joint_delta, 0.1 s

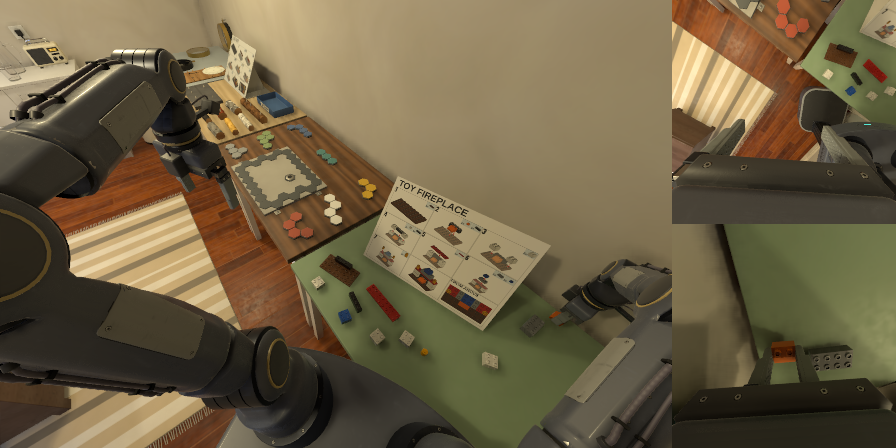R joints 14 57 -23 64 1 52 98, 557 -441 38, 0 -1 -100, -83 56 0, 30. L joints 25 -10 -1 91 -18 90 -28, 285 437 402, 0 0 -100, 0 -100 0, 110. Torso joints 554. Base. Camera 43 32 764, 59 27 -76, 42 -91 0

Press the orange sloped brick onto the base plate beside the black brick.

R472444489517493544505470 B500500500
